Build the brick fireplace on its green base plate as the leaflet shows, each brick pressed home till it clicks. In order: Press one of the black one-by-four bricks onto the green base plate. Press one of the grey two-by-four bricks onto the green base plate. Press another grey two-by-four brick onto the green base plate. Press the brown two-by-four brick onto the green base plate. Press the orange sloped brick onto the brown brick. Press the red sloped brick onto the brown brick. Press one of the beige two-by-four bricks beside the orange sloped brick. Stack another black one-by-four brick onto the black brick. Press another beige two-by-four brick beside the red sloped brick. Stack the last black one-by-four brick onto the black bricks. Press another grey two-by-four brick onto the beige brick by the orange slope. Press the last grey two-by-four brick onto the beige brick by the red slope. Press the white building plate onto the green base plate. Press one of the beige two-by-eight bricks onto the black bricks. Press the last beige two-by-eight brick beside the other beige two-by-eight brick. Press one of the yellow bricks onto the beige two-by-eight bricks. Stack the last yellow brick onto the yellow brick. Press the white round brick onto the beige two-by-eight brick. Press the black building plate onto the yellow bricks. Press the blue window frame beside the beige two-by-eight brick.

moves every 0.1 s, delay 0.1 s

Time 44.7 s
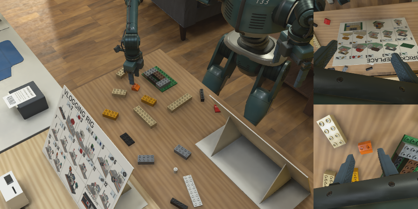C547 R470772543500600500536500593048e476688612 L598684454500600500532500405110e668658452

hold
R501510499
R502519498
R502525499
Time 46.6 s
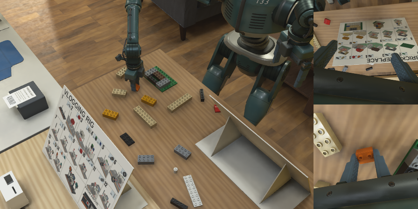C547 R470783543500600500536500593031e476693608 L598684454500600500532500405110e668658452

R527473512500514501500
R541476519500523500500
R550480523500529500500e505493523
R551487523500530499500e505496519
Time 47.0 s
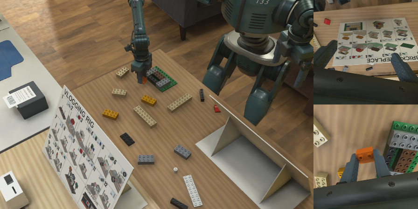C547 R481773547499600500553501585031e477689616 L598684454500600500532500405110e668658452

R544497520500523499500e504500511
R532505515500513499500
R518506508500505499500
R507504503
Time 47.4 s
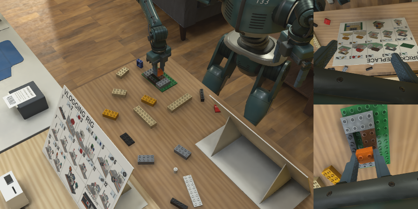C547 R499771555499600499578501563031e479689621 L599684454499600500532500405110e668658452

hold
hold
hold
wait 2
R500505500
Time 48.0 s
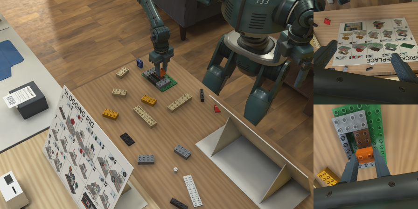C547 R501772556499600500578501562031e479689621 L598684454500600500532500405110e668658452

R500509500501500501500
R500510500
R500508500
R500508500
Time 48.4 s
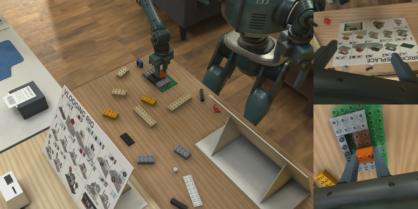C547 R501775556499600501578501562031e478691620 L598684454500600500532500405110e668658452

R500509500
R500510500
R500511500
hold
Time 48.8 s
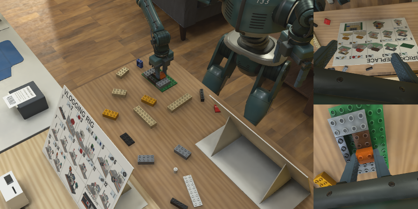C547 R501777556499600500578501562031e478692619 L599684454499600500532500405110e668657452

hold
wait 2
R500506500
R500503500
R500502500
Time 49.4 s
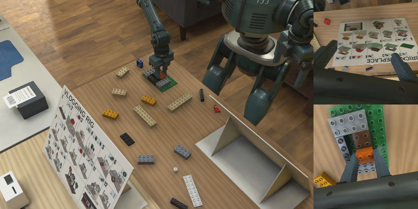C547 R501777556498600500578501562031e478692619 L599684454499600500532500405110e668658452

R500501500500500500510
R500501500500500500507
hold
hold
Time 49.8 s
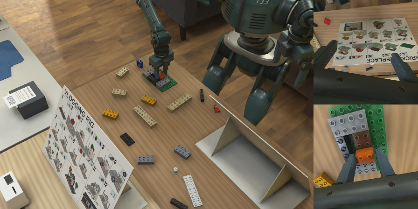C547 R501777556498600500578501562038e478692619 L598684454500600500532500405110e668658452

hold
R500499500
R500497500
R501487499
R504476497
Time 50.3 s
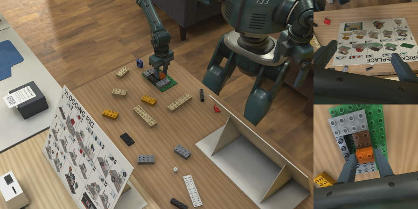C547 R501776556498600500578501562038e478692619 L598684454500600500532500405110e668658452

R514473489500503499500
R526476480500505500510
R537486473500508500500e491506456
R544494468500510500500e493512442
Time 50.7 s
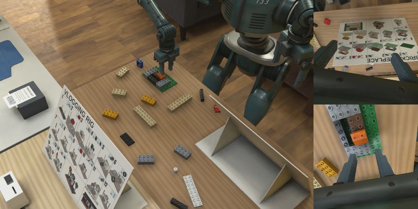C547 R509766550498600500581501558043e477690616 L598684454500600500532500405110e668658452

R547500466500512499500e498517437
R547501465499514499500e505520437
R547502466500515500500e511520436
R546502466500516500500
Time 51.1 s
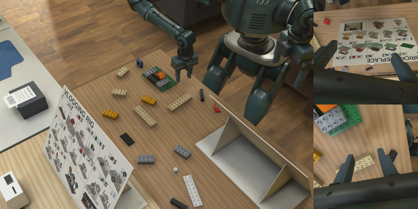C547 R528766535499600500591501542048e476697590 L598684454500600500532500405110e668658452

R547502466499516499500
R547502466499514499500
R547503466500512500500
R545504466500511500500e535513452
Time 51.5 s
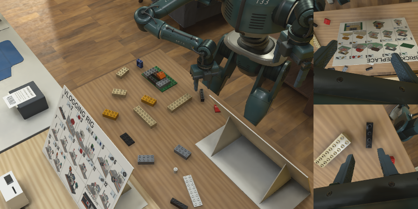C547 R548767520500600500598500522048e485705565 L598684454500600500532500405110e668658452

R541508470499508500500
R533512476499505500500
R519512486499503499500
R506509495
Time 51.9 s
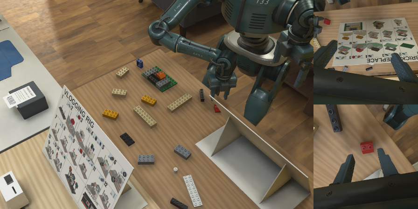C547 R563770509499600500599501511048e499711548 L599684454500600500532500405110e668658452

R500505499
hold
hold
hold
R498509500
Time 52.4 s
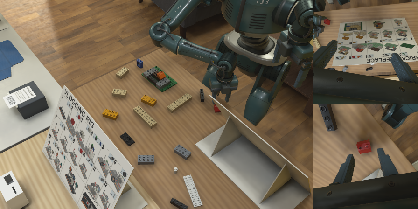C547 R564772508500600499599500510048e501713547 L598684454500600500532500405110e668658452

R497518500500501500500
R498524500
R499524500
R500517500
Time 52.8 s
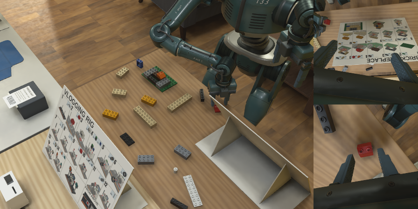C547 R563778508500600500600500509048e501715549 L598684454500600500532500405110e668658452

R500509500
hold
R500501500
hold
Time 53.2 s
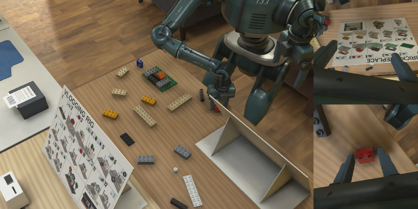C547 R563784508500600500600500509048e502718549 L598684454500600500532500405110e668658452

R500500500500500500473
hold
hold
hold
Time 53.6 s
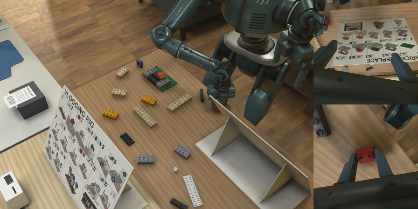C547 R563784508500600500600500509032e502718549 L598684454500600500532500405110e668658452

hold
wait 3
R497486503500505500500
R491472507500511500500e487488504
R477468517500522500500
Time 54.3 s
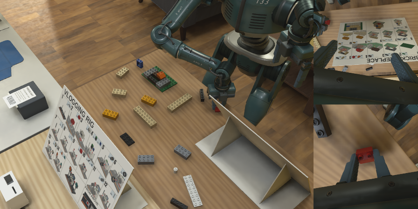C547 R563782508500600499600500507031e502717550 L598684454500600500532500405110e668658452

R464473527501532500500
R458483533501541500500
R457491534501546500500
R459496532500548500500
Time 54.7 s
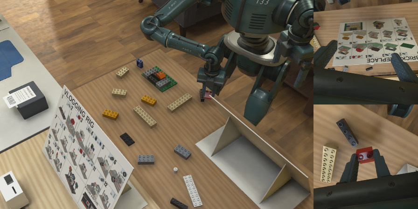C547 R550770518500600499593500464031e490714563 L598684454499600500532500405110e668658452

R462497529500549500500e482497552
R465498527501549500500
R467498526501548500500
R467498527501548500500
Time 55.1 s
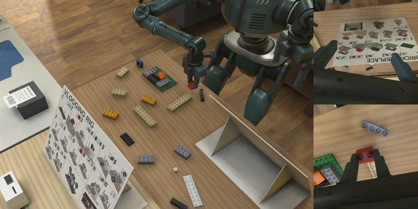C547 R534768531500600499547499412031e482713585 L598684454499600500532500405110e668658452

R466497527500548500500
R463497529500548500500e497482551
R460497531500548500500e499476553
R455497534500545500500e503471556
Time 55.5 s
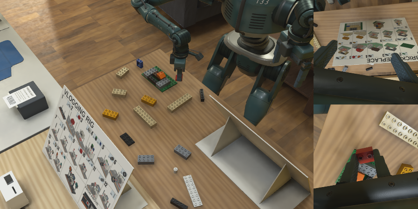C547 R519767543499600500479499402031e480709607 L598684454499600500532500405110e668658452

R453499537500541500500e508468554
R459506533501532500500e509473543
R468511525501521500500e508481528
R482510513500510501500
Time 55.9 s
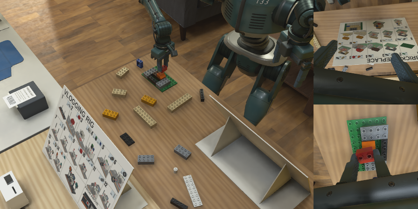C547 R501767558499600500428499431031e483696628 L598684454499600500532500405110e668658452

R494506505
R499502501500500500500
hold
R500500499
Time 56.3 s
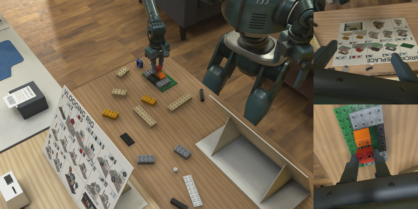C547 R496770562499600500422499438031e484694632 L598684454500600500532500405110e668657452

hold
hold
hold
R500505500
R500510500
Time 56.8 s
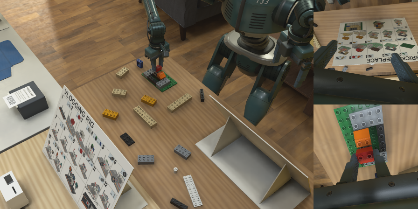C547 R496770562499600500422499438031e484694632 L598684454500600500532500405110e668658452

R500511500
R500510500
R501508500
R501508500
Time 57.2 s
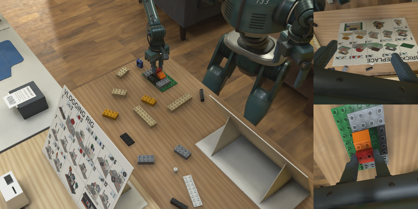C547 R496774562499600500422499438031e484696631 L598684454500600500532500405110e668657452

R500508500
R500509500
R500511500
R500511500
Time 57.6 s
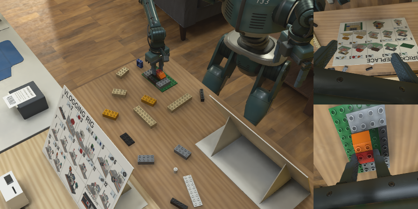C547 R496777562499600500422499438031e484697630 L599684454499600500532500405110e668657452

R500512500
hold
hold
R500507500
R500502500
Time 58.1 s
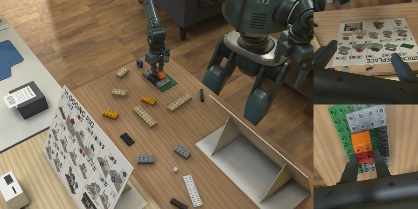C547 R496777562499600500422499438031e484697630 L599684454499600500532500405110e668658452

R500501500
R500501500500500499510
R500501500500500499507
hold
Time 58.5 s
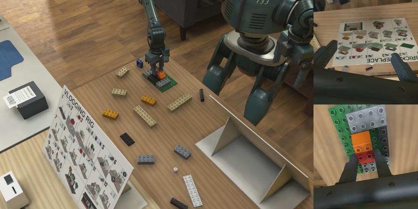C547 R496777562499600500422500438037e484697630 L599684454499600500532500405110e668658452

hold
R500499500
hold
R499496499
R498485499500499501500
R495474497500496501500
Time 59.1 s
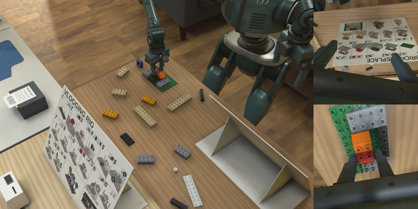C547 R496776561500600500422500438038e484697630 L598684454500600500532500405110e668657452

R484473490500483500500
R473477482500467499525
R468485479500458500500
R470493481500455500500
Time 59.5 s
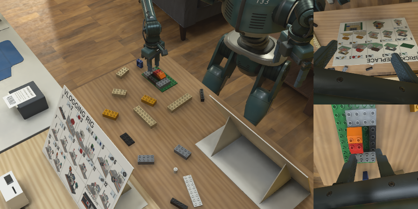C547 R490766558499600500440500420044e483694630 L599684454500600500532500405110e668657452

R473498483500453500500
R474500484500453500500e494502484
R476500485500453501500e494501484
R477499485500453501500e495502484
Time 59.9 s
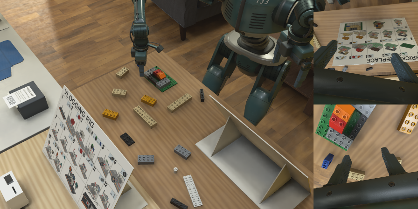C547 R478764550500600500502500400063e481696623 L598684454500600500532500405110e668658452

R477500485500453501500e496504484
R475500484500453500500e495502482
R472501483500453500500
R469502480500454501500
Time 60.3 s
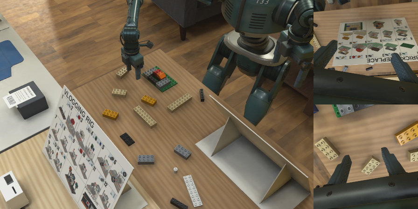C547 R468764544500600501565501424063e478697616 L598684454500600500532500405110e668658452

R467507479500459501500
R468511480500466500500
R479511487500480500500
R492509495
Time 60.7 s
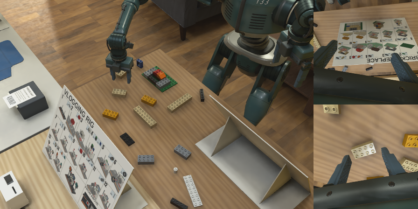C547 R454766536500600501596500474063e477699605 L598684454500600500532500405110e668658452

R499505499500499501500
hold
R500500500
hold
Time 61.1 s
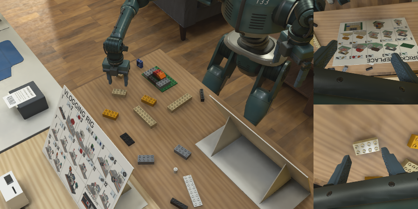C547 R452769534500600501598501480063e477700602 L598684454500600500532500405110e668658452

R500501500
R500510499
R500519498
R501525498
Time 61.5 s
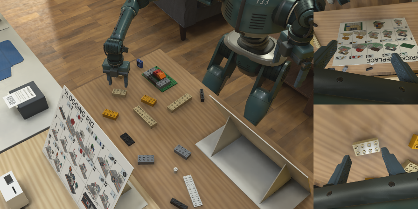C547 R452771534500600501598501480063e477701602 L599684454500600500532500405110e668658452

R500524498
R500518499
R500509499
R500504500
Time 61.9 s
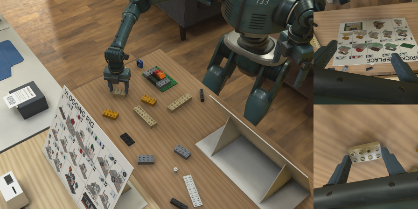C547 R452780533500600501598501480063e478705600 L598684454500600500532500405110e668658452

hold
hold
R500502501500500500484
hold
hold
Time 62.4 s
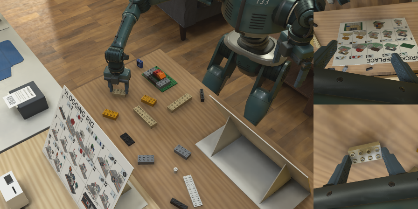C547 R452780533499600500598501480060e478705600 L599684454499600500532500405110e668658452

hold
R500502500
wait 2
R502490501500498500500
R507477502500496500500
R520468505500490500500e496483516
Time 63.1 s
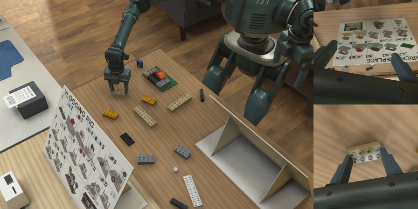C547 R453779533500600501598500481057e478705600 L598684454500600500532500405110e668658452

R535469510500483500500
R546477513500476500500
R552486515501471499500
R555492515501468499500
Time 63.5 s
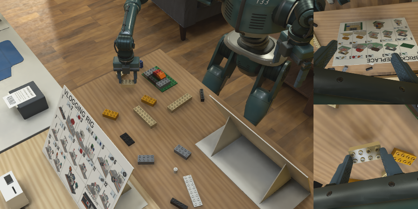C547 R465767537498600500600502504057e477698609 L598684454500600500532500405110e668658452

R555493515500467499500
R555495516500470499500
R554497515500475499500
R545503512500483500500
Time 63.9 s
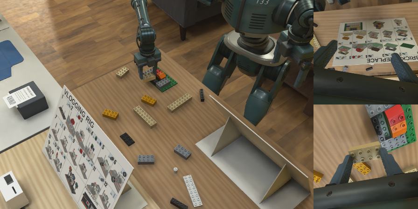C547 R488764543499600500588501547057e478697615 L598684454500600500532500405110e668658452

R533509509501490500500
R519509505
R507506502500499499500
hold
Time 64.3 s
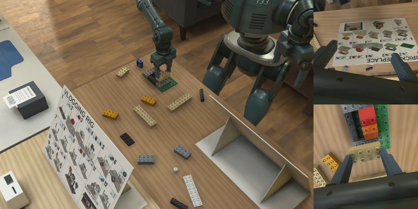C547 R503766546498600500578501562057e479700615 L598684454500600500532500405110e668658452

hold
hold
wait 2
R500504500
R500509500
